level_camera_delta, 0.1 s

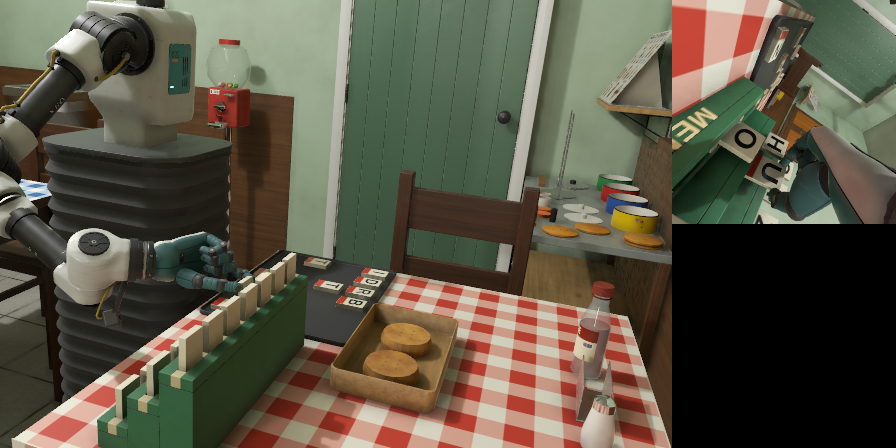R -125 368 862, 94 10 -31, 31 2 95, 19, tips 14 22 124, 15 67 125, 7 45 62, -10 42 56, -22 41 51. Base. Camera 498, 2 29 96, 100 -7 0

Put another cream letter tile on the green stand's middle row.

R502509499500500500485t501519495i503483495m500500500r500500500l500500500 B500500500
